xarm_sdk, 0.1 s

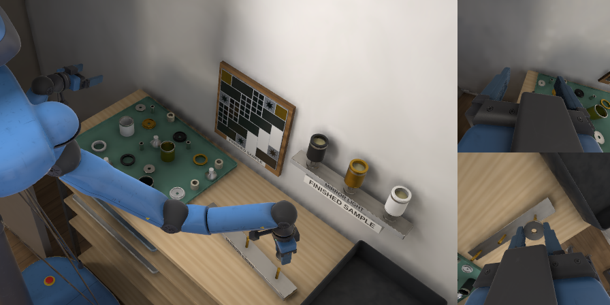R 479 -719 165, 14 -7 -99, -51 -86 -1, 40. L 518 273 261, 94 12 -32, 13 -99 0, 94. Base. Camera -368 -1126 1573, 54 42 -73, 68 -73 8
right.set_servo_cartesian([478.8, -719.0, 165.4, -179.2, -8.8, -31.0])
right.set_gripper_position(359)
left.set_servo_cartesian([517.6, 272.9, 261.0, 179.7, -71.6, 7.6])
left.set_gripper_position(850)
base.move(0.0, 0.0, 0.0)

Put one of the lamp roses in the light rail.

right.set_servo_cartesian([479.1, -718.6, 147.2, -179.2, -8.8, -31.0])
right.set_gripper_position(271)
left.set_servo_cartesian([517.9, 272.6, 242.9, 179.7, -71.6, 7.6])
